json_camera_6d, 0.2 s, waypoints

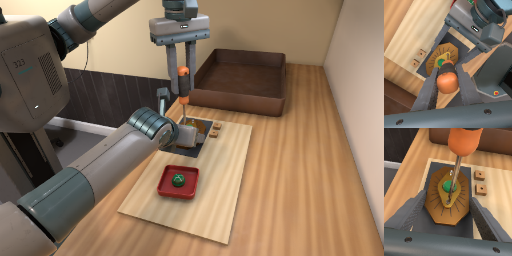R -18 23 704, 26 8 96, 95 16 -26, 88. L -24 -108 608, 2 81 58, -89 27 -35, 33. Base. Camera 1256, -2 -81 -58
{"right": {"position": [-0.018, 0.023, 0.704], "rotation": [0.176, -0.984, 0.033, 0.951, 0.161, -0.265], "gripper": 0.088}, "left": {"position": [-0.024, -0.108, 0.608], "rotation": [0.447, 0.511, -0.734, -0.894, 0.275, -0.353], "gripper": 0.033}, "base": [0.000, 0.000, 0.000]}

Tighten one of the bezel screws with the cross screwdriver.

{"right": {"position": [-0.017, 0.023, 0.705], "rotation": [0.178, -0.983, 0.045, 0.951, 0.160, -0.266], "gripper": 0.077}, "left": {"position": [-0.026, -0.107, 0.607], "rotation": [0.998, 0.016, -0.057, -0.056, 0.581, -0.812], "gripper": 0.000}, "base": [-0.001, -0.001, 0.000]}
